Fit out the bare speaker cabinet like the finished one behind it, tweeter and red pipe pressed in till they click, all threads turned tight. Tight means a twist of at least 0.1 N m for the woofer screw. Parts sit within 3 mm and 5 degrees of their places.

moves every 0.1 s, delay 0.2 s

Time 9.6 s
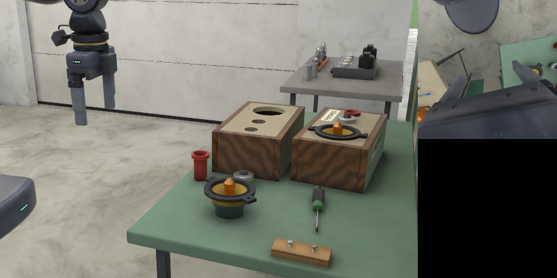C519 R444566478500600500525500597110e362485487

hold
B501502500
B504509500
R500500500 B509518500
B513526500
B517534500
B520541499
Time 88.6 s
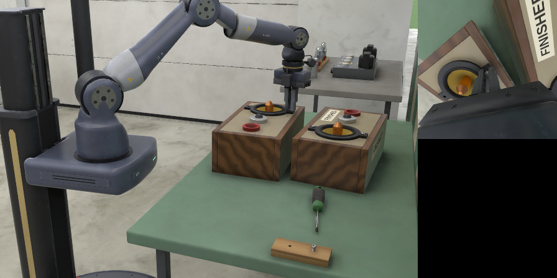C519 R566607629500600500573500431010e491522596

hold
R499499499500500500500
hold
R499499499500500500510
R499499499500486500506
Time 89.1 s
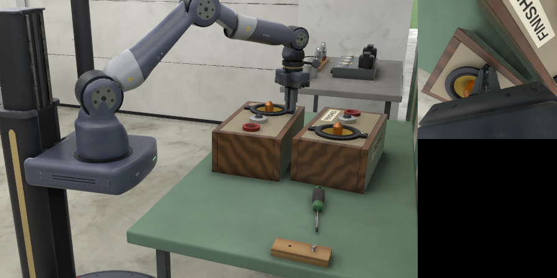C519 R566607629500600500559500420010e491522596

R499499499500463500500
R499499500500449499500
R499499500500445499500
R498499499500445500500
R499499499500445501500
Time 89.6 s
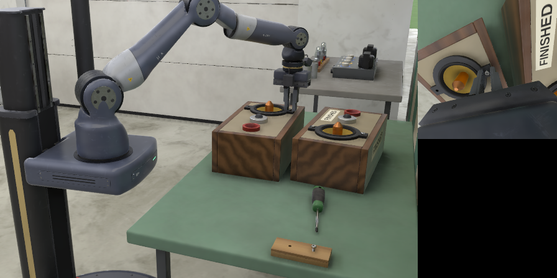C519 R566607629501600500593499464016e491522596

R499499499500446500500
R499499500500445500500
R499498500500445500500
R499499499500445500500
R499499499500445500500
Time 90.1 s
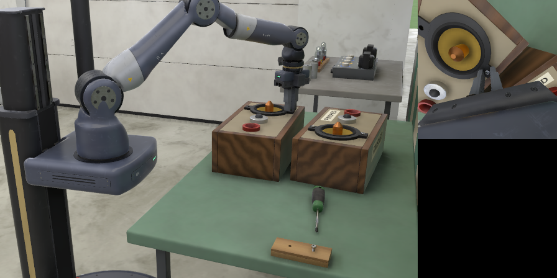C519 R566607629500600500578500563016e491522596

R499499499500446500500
R499499500500445500500
R499499499500445500500
R499499499500445500500
R499499499500445500500
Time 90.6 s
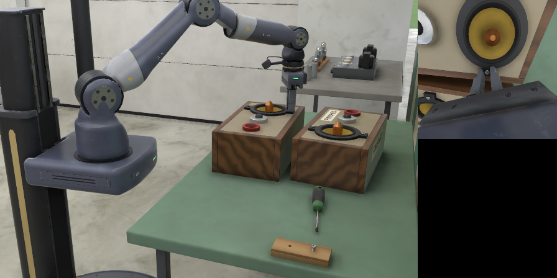C519 R566607629500600500484500599016e491522596

R499499500500445500500
R499499500500445500500
R498499499500445500500
R498499499500445500500
R499499499500445500500
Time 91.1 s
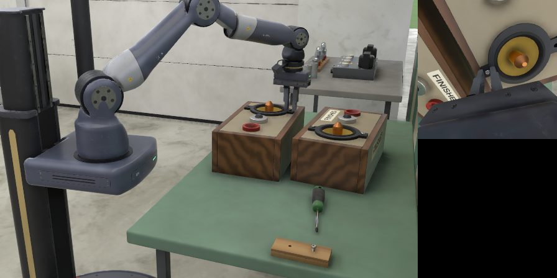C519 R566607629500600500407500537016e491522596

R499499500500446500500
R499499499500446500500
R499499499500445500500
R499499499500444500500
R499499500500445499500
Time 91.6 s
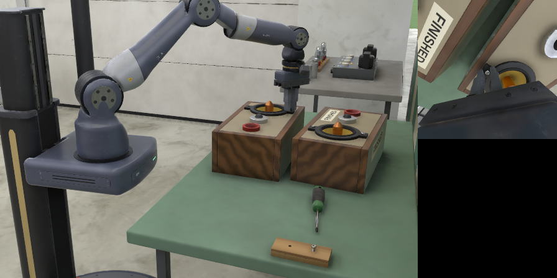C519 R565607629500600500421500438016e491522596

R499499500500445499500
R499499499500445500500
R499499499500460500500
R499499499500482500500
hold
